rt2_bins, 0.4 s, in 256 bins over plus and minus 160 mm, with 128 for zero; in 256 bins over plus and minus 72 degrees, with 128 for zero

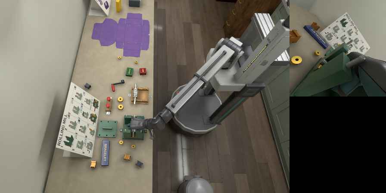R 737 493 75, 20 -20 -96, 98 -6 21, 31, tips 16 21 122, 25 66 123, 7 67 123, -8 28 64, -17 31 56. Base. Camera 753 933 1370, -7 -47 -88, -100 3 6

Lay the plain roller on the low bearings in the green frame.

0 128 128 125 128 128 128 211 128 121 133 129 132 130 128 132 130 128 128 128 128 128 128 128 128 128
